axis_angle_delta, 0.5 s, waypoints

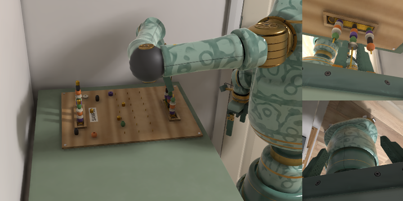R 228 -60 715, 0 0 -100, 0 -100 0, 110. L 391 188 939, -23 -25 -94, 73 -69 0, 20. Base. Camera -252 1215 1583, 49 -71 -50, -81 -59 3

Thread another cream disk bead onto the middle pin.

right position: 0.0 0.0 0.0
left position: 0.0 0.0 -0.2; rotation: -0.01 -0.94 0.35 0.1; gripper: 3.5
base: 0.0 0.0 0.0
